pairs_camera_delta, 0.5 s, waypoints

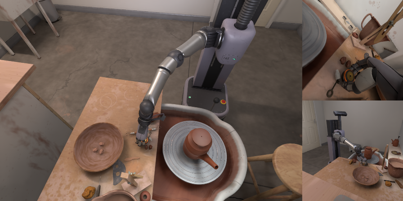R -35 209 827, 2 56 83, -33 79 -52, 31, tips 12 17 104, 18 60 106, 3 60 105, -11 53 102. Camera 819, -2 -55 -83

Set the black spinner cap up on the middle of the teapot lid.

position x=+46 y=-39 z=-69 grip=-15 thumb thumb_x=+1 thumb_y=+16 thumb_z=-3 index index_x=-1 index_y=-11 index_z=-2 middle middle_x=+0 middle_y=-4 middle_z=-1 ring ring_x=+0 ring_y=+1 ring_z=+0
